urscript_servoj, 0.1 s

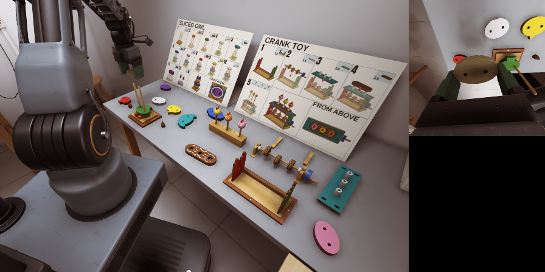R joints -22 32 91 0 57 40, 521 189 894, 0 0 -100, -31 -95 0, 75. Torso joints 426. Base. Camera -122 -317 1227, 71 23 -67, 29 -96 -2
servoj([-0.3889, 0.5571, 1.5939, 0.0029, 0.9868, 0.7057])
rq_move(52)
set_torso([0.426])
set_base([0.000, 0.000, 0.0000])

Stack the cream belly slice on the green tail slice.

servoj([-0.3606, 0.4052, 1.7589, -0.0018, 0.9815, 0.7149])
rq_move(59)
set_base([0.000, 0.000, -0.0002])
